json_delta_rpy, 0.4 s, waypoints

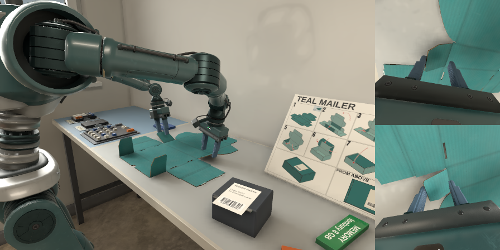R 562 -158 42, 0 22 -98, 2 98 22, 51. L 566 157 43, 1 -23 -97, 0 -97 23, 50. Base. Camera -92 -775 422, 63 72 -29, 75 -66 -2

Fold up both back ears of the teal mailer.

{"right": {"position": {"x": 1.3, "y": 54.7, "z": 30.5}, "rotation": {"roll": 8.2, "pitch": -0.2, "yaw": 0.0}, "grip": 0.45}, "left": {"position": {"x": -1.1, "y": -54.6, "z": 30.3}, "rotation": {"roll": -8.2, "pitch": -0.1, "yaw": -0.3}, "grip": 0.45}, "base": {"forward": -0.1, "left": 0.0, "turn_left": 0.0}}
